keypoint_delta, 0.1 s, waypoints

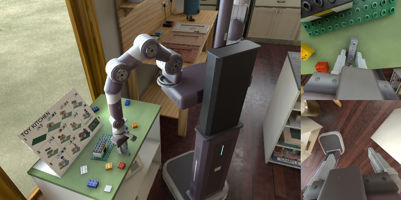R 522 640 1350, 0 100 0, 91 0 41, 94. L -202 926 777, 1 100 1, 61 -1 79, 29. Base. Camera 945, -3 60 80, 100 5 0

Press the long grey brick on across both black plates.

R500500500 L501501500498500501499500500 B500500500
